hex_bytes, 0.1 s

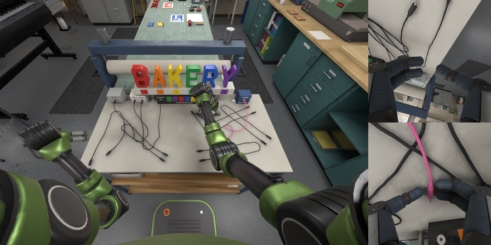R 154 718 547, 1 100 6, -99 0 15, 20, tips 0 -19 128, 12 18 130, -12 18 130. L -487 586 319, 12 87 49, -98 19 -10, 21, tips 0 20 130, 12 -18 131, -12 -18 131. Base. Head 0 55. Camera 718, 0 82 57, 100 0 0

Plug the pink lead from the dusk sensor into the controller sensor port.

800800800800800800D71800800813800800800800800800800800800800800800D64800800800800800800800800800800800800800800
